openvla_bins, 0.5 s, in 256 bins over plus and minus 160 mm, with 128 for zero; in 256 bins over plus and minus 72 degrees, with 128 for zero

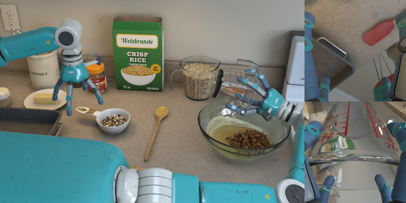R 254 -38 1151, -85 -45 27, 52 -82 24, 105, tips 0 -62 123, 60 0 124, 0 57 122, -59 0 121. L -228 -7 1205, 2 85 53, 99 8 -15, 126, tips 0 73 123, 73 0 123, 0 -73 123, -73 0 123. Camera 811, -2 -85 -53

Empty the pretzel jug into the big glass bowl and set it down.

111 138 138 128 161 70 182 128 128 128 128 128 128 128 128 128 128 128 128 128 128 128 128 128 128 255 128 128 128 128 128 128 128 128 128 128 128 128
